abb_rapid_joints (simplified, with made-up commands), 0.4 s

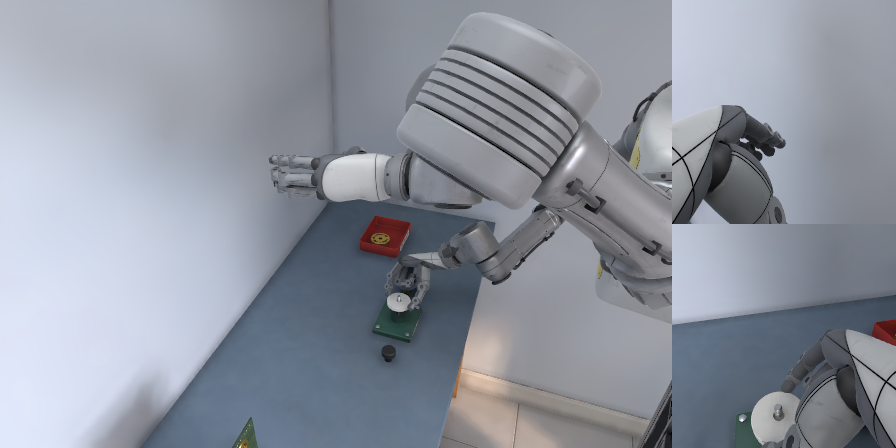R joints 23 35 -71 109 -13 -56 120, 520 -19 80, 14 58 -80, 96 -27 -3, 36, tips 13 14 134, 16 83 135, 7 49 67, -11 47 60. L joints -41 136 55 143 -150 77 16, 550 254 570, 85 -47 -24, -49 -87 -4, 104, tips 9 10 133, 25 -112 135, 7 -113 135, -11 -113 131. Torso joints 893. Base. Camera 117 831 936, 47 -68 -56, -84 -55 -3
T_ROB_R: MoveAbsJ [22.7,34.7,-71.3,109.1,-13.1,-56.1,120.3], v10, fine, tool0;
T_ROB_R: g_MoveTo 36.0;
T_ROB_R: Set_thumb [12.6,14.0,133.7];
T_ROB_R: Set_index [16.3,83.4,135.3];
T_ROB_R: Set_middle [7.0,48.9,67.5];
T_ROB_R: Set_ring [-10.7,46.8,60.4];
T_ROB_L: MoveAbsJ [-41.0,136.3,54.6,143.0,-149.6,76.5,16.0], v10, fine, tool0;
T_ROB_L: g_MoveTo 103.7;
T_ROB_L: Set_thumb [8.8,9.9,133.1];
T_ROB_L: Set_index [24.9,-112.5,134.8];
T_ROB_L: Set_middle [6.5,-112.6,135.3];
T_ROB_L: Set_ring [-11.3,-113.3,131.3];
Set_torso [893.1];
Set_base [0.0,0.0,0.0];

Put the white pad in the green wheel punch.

T_ROB_R: MoveAbsJ [22.0,34.1,-71.1,107.1,-14.0,-54.5,120.5], v30, fine, tool0;
T_ROB_R: g_MoveTo 21.1;
T_ROB_R: Set_thumb [11.6,22.0,132.8];
T_ROB_R: Set_index [16.9,75.0,134.4];
T_ROB_R: Set_middle [7.1,48.5,67.7];
T_ROB_R: Set_ring [-10.7,46.1,60.7];
Set_base [0.0,0.1,0.0];
